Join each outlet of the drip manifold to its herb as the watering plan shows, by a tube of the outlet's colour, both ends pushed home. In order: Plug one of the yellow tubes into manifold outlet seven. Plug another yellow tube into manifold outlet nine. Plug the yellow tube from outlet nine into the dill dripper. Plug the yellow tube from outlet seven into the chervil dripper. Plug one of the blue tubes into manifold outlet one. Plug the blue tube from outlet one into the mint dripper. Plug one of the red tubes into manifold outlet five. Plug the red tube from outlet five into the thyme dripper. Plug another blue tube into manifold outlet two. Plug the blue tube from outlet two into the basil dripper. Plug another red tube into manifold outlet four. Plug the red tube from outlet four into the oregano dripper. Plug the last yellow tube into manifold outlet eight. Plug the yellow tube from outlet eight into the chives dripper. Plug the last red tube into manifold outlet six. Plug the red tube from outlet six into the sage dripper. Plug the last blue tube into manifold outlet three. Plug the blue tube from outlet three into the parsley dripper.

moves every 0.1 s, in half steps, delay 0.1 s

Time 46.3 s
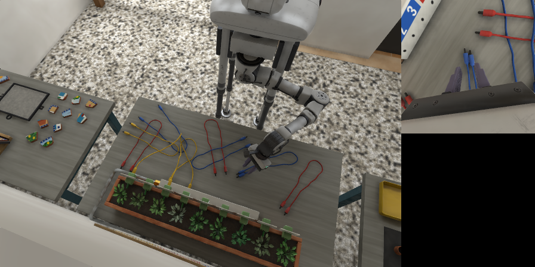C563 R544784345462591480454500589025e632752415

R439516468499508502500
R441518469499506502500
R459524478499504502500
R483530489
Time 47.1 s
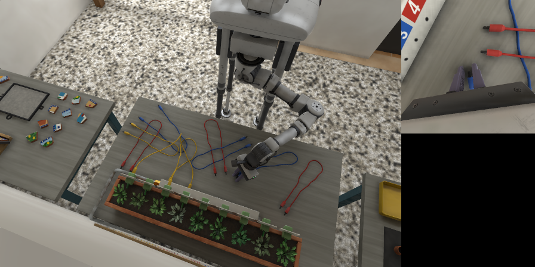C563 R534793339460590482458500591018e626755407

R530500513
R529500512
R521502509
R515502507
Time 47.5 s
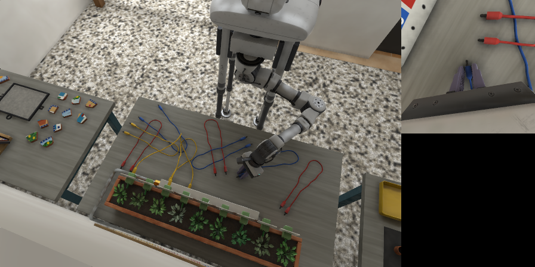C563 R540792342460590481458500591018e630756412

hold
hold
hold
R500502500501500498482
hold
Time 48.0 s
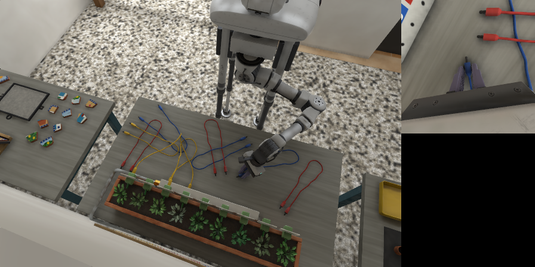C563 R541792342460590481458500591018e630756413

hold
hold
R501502498
hold
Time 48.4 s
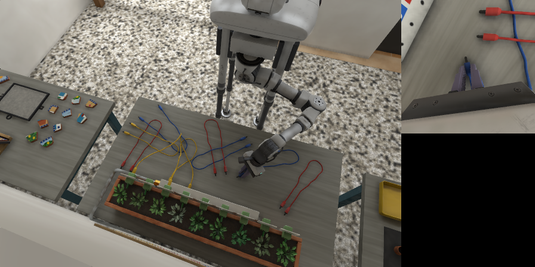C563 R541792342461590482458500591012e630756413

hold
hold
R501482498
R504456495500498500500
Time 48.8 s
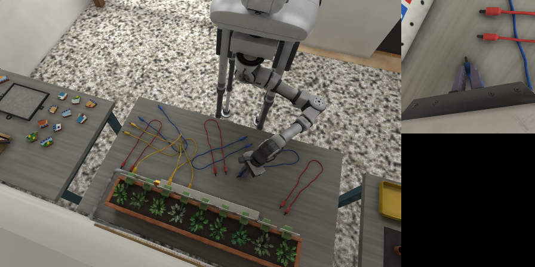C563 R541791342461590482458500591012e630755413

R507424491501494498500e498462483
R514404485501488498500
R529416469502464497500
R548446451504440495500
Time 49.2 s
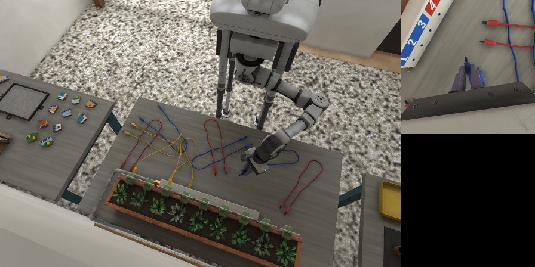C563 R545774338465591478446500584012e630744410

R554488438502426497500
R548522431498426499500
R533548432494440501500
R515560435494456501500
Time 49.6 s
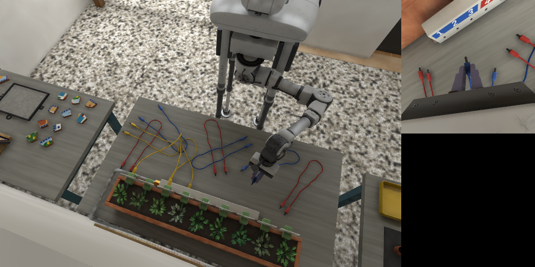C563 R555776324481592465412500547012e629740408

R499562443496472502500
R488558450497486500500
R489546466497494500500
R492530478497496500500
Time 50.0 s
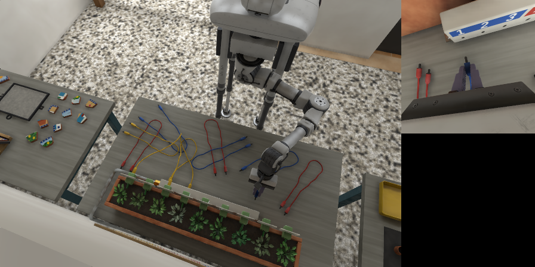C563 R554787314486591461406500534012e624744402

R496514489
R497506498500500500500
R500502500
hold
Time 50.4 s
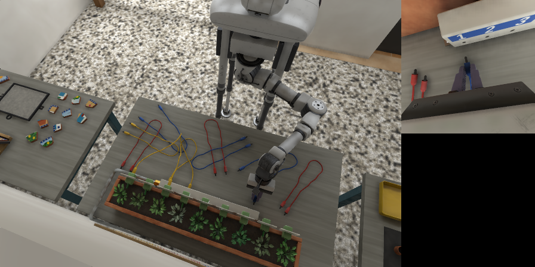C563 R553790312486591460406500533012e624745401

hold
hold
R496498495
R491498488
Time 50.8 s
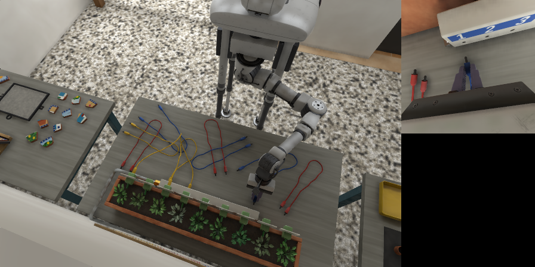C563 R553790312486591460406500533012e623745401

R486496479
R484494472
R485496473
R489498479
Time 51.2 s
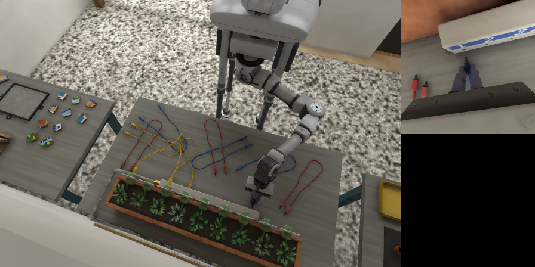C563 R550789307486591460406500533012e620744396

R493500479
R493500479
R490500480
R492500481
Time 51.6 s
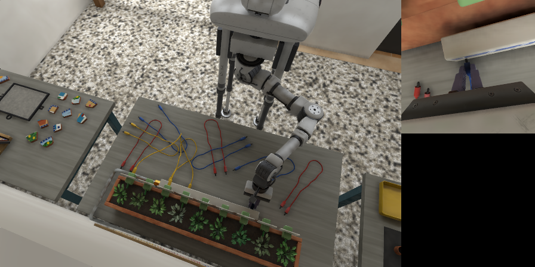C563 R549789303486591461406500533012e617744393

R491500483
R494500485
R494500488
hold
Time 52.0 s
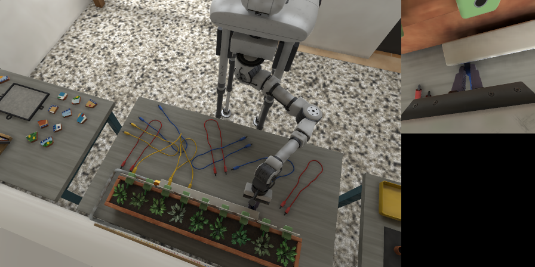C563 R549789302487591462406500533012e616744392

hold
hold
hold
hold
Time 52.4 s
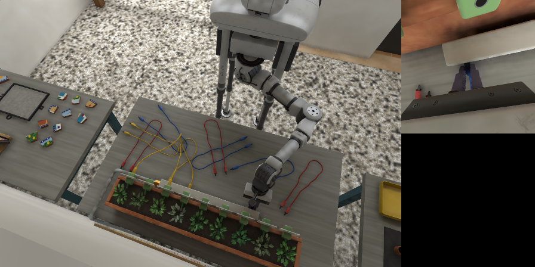C563 R549789302487592462406500533012e616744392

R496500495
R499500502
R498500503
hold
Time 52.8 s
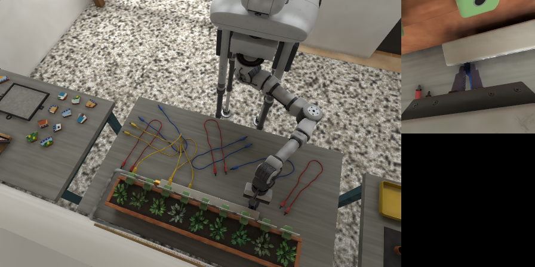C563 R549789302486591460406500533012e617744393

hold
R498500503500500500514
hold
hold
hold
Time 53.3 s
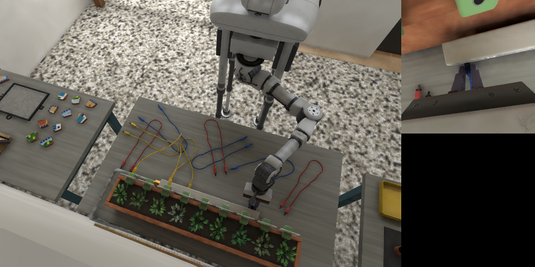C563 R548789302486591460406501533026e617744393

R504494505
R506482515502502501500
R510462533502504501503
R513438551500506500500
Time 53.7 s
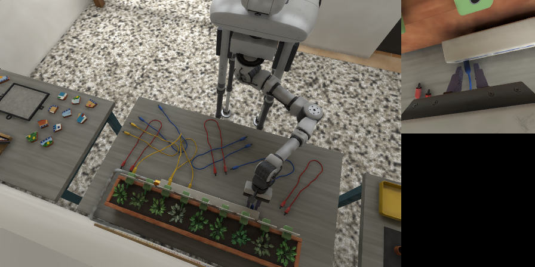C563 R549785306485591461406500534029e619742395

R511424567501516498500
R500420578504528498500e529472535
R489434593505542496500
R479462608507558498500
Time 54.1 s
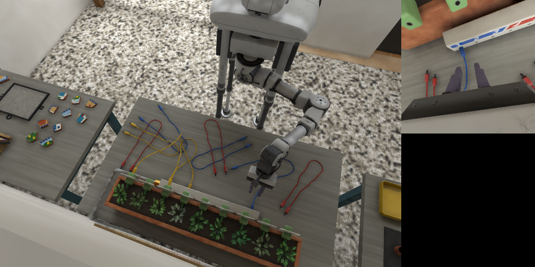C563 R550770320481591464412501548029e626736404

R477494617504566501500
R477520614500566503500
R481544602500558503500
R485564585500546503500
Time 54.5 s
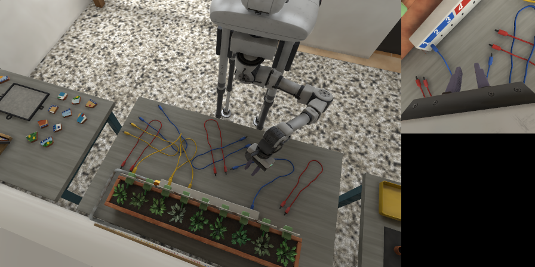C563 R546770344467591477443501582029e633744415

R488566561500532503500e511564534
R492550537500518503500e508550526
R495530519500508503500
R498512509500504500500
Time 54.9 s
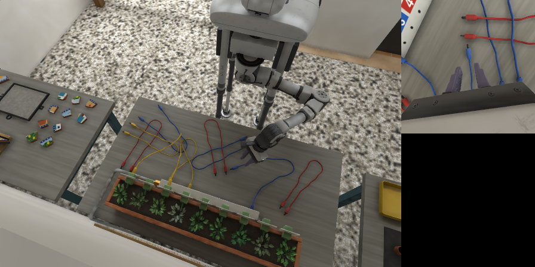C563 R544782356461591483461500592029e634754421

hold
hold
R491504495
R480512490500502500500
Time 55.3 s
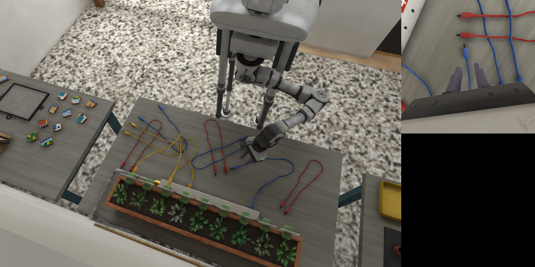C563 R543783356461591484462500592029e634754420

R467522484500506500500
R459530481500508500500
R467534484
R482534491500502500500
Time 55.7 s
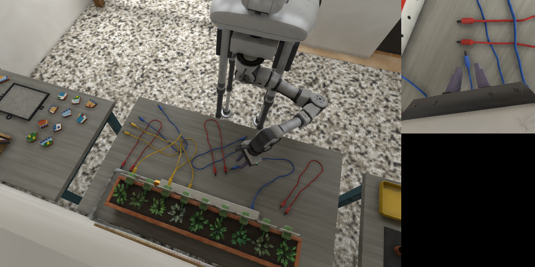C563 R536788353460591486466500594029e630756413

R492526497
R497516500
hold
R500502500
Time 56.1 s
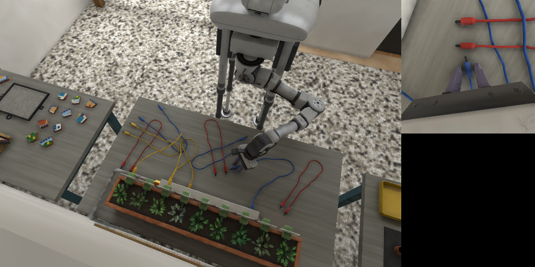C563 R534793352460591486466500594029e629758413

R500502500500500500471
hold
hold
hold
hold
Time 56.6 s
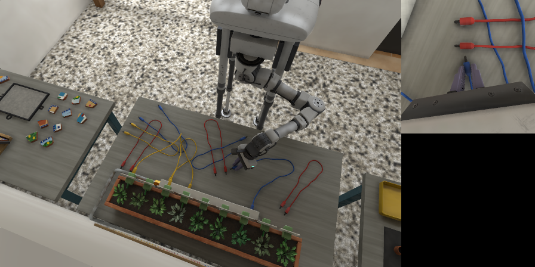C563 R534793352460591486466500594012e629758413

hold
hold
hold
R501484496
R502460494500498500500
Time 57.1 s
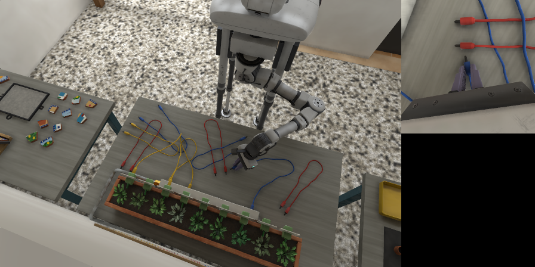C563 R535792352460591486466500594012e629757413

R502428491500494500500
R504402488501492498500
R507390485501490498500
R509394479501484498500
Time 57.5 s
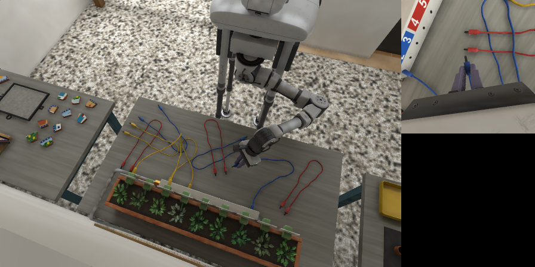C563 R536773349462591484461500592012e629746409

R518410454502466497500
R529430427502448497500
R537460407500434497500
R537484397498428499500
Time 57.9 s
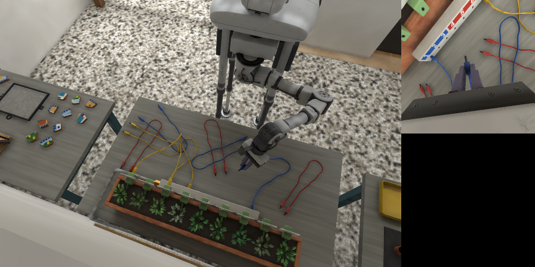C563 R541758335472592474431499573012e626731404

R529502398496436499500
R517514404494448501500
R502524416493462502500
R493530428494474501500
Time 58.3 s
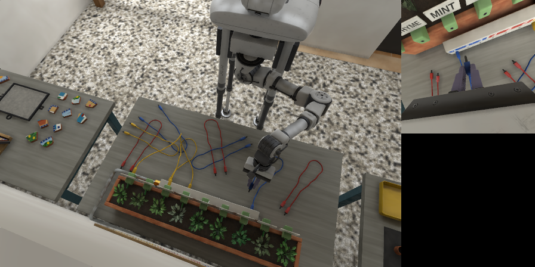C563 R545760315484591463408500540012e619727397

R491526450496486502500
R492518471497492500500
R495510486
hold
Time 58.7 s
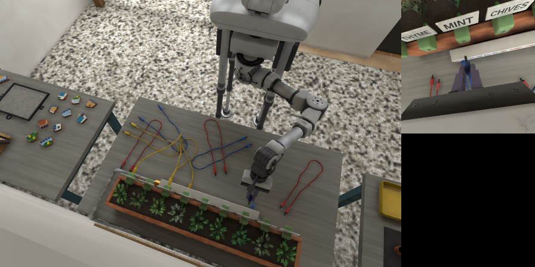C563 R543763307486591460405500533012e615728392

hold
hold
R496500495
R494500488
R489500479
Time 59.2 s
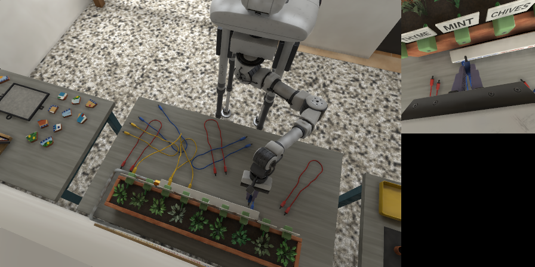C563 R543763306486591460406500533012e614728391

R485500473503500500500
R487500475
R490500477500498500500
R493498479
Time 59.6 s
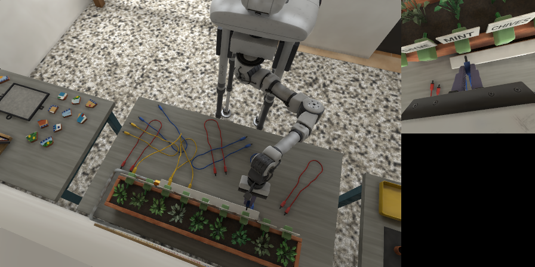C563 R540764301486591462406500533012e609727387

R495498481
R493500479
R493500479
R494500482
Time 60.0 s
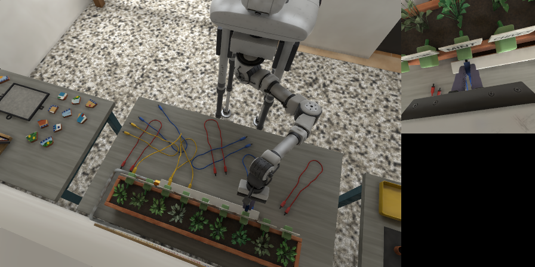C563 R539763297487592462405500532012e607727385

R495500484
hold
hold
R499500494
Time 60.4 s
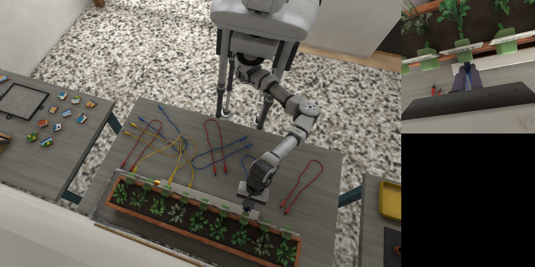C563 R539763297487592463405500532012e606727384

R502500501
R500500503
hold
hold
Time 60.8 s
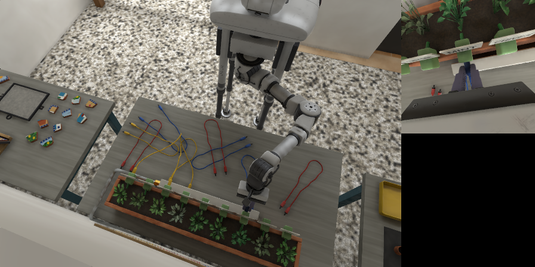C563 R539763297487591461405500532012e607727385

R502500501500500500514
hold
hold
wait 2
R500500500
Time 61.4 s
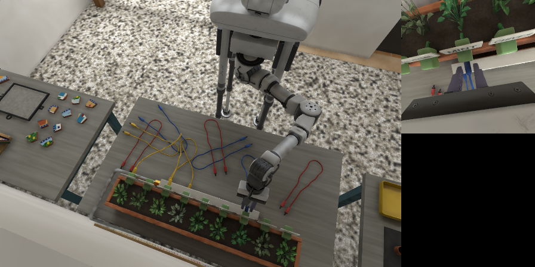C563 R539763297486591461405500532026e607727386

R502492507e505504504
R506480518500502500500
R520466533500504500504
R539456551500506500500
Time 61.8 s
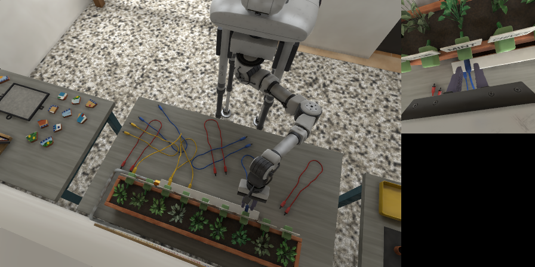C563 R541759301486591461406500534026e610726388

R566474552500510500500
R592514539503518500500
R610542525503524500500
R615546519502526501500
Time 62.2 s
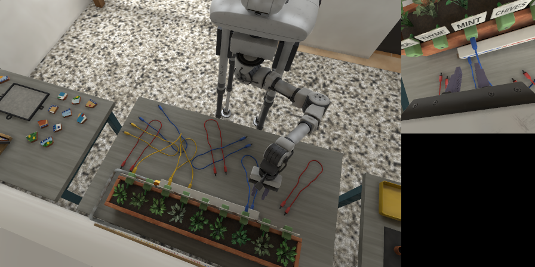C563 R559760310482591463411500545030e623730401

R612546519500524500500
R606552520500522500500
R596566517500520500500
R583576514500518500500
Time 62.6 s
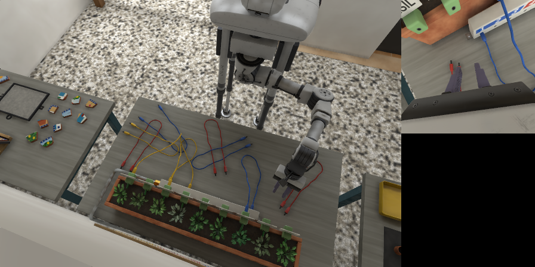C563 R582771314475591466420500559030e632741414

R564570512500512500500
R542552508500508500500
R520530503
R509512502
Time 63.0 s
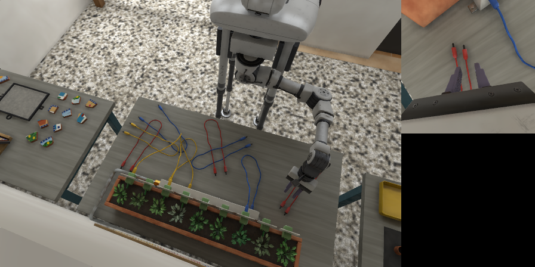C563 R592782315472590468424500565030e634748419

hold
hold
hold
R492504491501502498497
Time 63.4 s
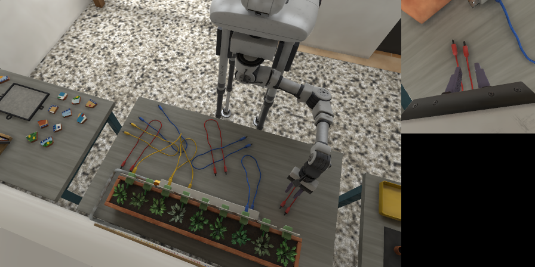C563 R592783315472591468424500565030e635748419

R484510482501504498493
R473518469502504497500
R468526460502506497497
R475532468e477516464
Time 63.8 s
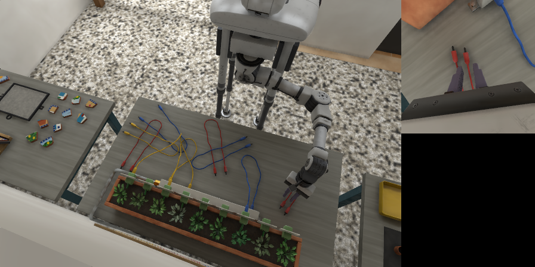C563 R587787309473592470426500567022e631748412

R485536481501502498500
R493526492
R497516498
hold
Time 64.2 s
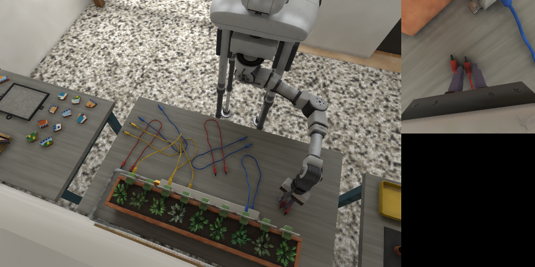C563 R585793307473592471427500568022e628751409

hold
R500500500500500500478
hold
hold
hold
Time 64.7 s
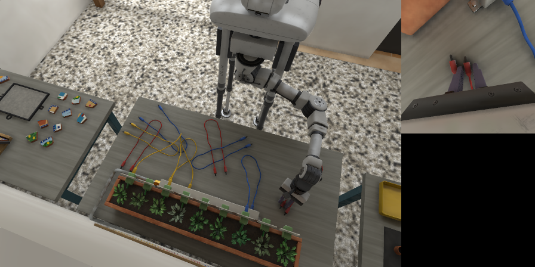C563 R585793307473592471427500568013e628751409

hold
hold
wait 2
R495480504
R485458506500498500500
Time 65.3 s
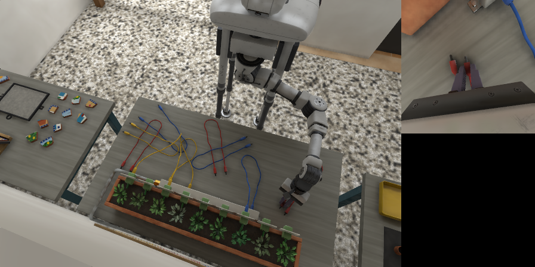C563 R584791307473592471427500568012e629751409

R473428512500496500500
R461408518499494502500
R442410526499492502500
R424428532500490500500
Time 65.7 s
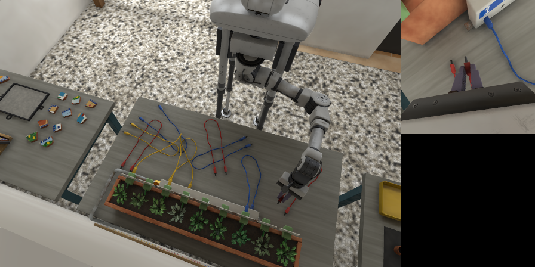C563 R576774311474592469424500565012e629742408

R408460540500488500500
R397488544500486500500
R393504546499486502500
R392508548499486502500
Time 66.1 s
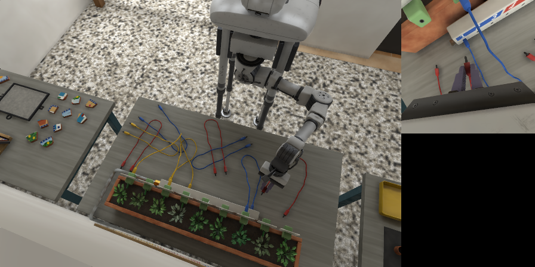C563 R555769320478592467418501557012e627736405

R393508549499486502500e475490468
R395506547499486502500e466492459
R393508546500486503500
R393510546500486503500
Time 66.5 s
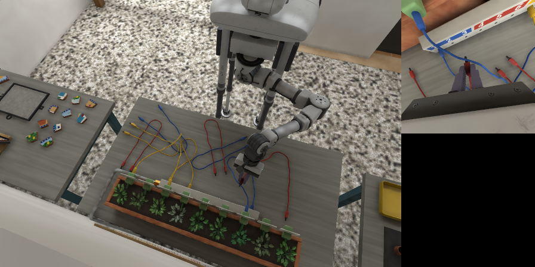C563 R532771330481591464412500547012e620734396

R396516543499486502500
R400520534499486502500
R418536507499488502500
R439550480499490502500
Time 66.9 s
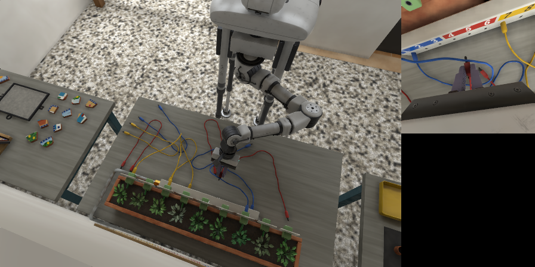C563 R511776337484591461407500538012e607732385

R461558465499492502500
R478556460
R489542469500498500500
R494526478500498500500
